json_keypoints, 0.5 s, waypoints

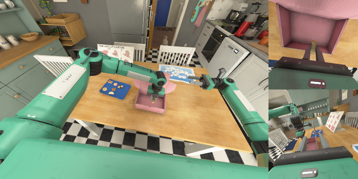R 631 -333 264, 13 99 0, 99 -13 -6, 45. L 542 -96 121, -1 1 -100, -13 -99 -1, 18. Base. Head 6 49. Camera 134 6 686, 65 7 -75, 11 -99 0
{"right": {"points": [615.6, -451.6, 264.8, 599.2, -328.5, 266.4, 663.2, -336.9, 262.3]}, "left": {"points": [543.3, -97.1, 240.5, 539.8, -115.0, 120.4, 544.8, -77.2, 120.7]}, "base": [0.0, 0.0, 0.000], "head": [0.108, 0.849]}

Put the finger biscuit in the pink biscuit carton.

{"right": {"points": [615.8, -452.2, 266.2, 599.5, -329.0, 267.8, 663.5, -337.5, 263.7]}, "left": {"points": [534.9, -155.3, 222.6, 531.9, -172.3, 102.5, 536.7, -137.1, 102.7]}, "head": [0.106, 0.847]}
